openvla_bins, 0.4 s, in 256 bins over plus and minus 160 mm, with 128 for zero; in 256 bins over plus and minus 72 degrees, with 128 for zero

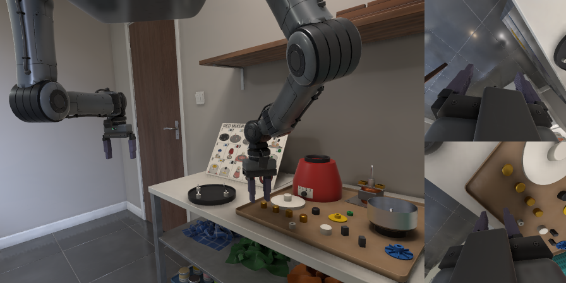R 148 175 780, 4 99 14, 99 -6 13, 36. L -358 55 975, 5 99 14, 98 -2 -20, 94. Base. Camera 365, -5 -99 -14

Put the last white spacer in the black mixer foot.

177 141 89 131 188 136 98 128 128 128 128 128 128 255 128 128 128
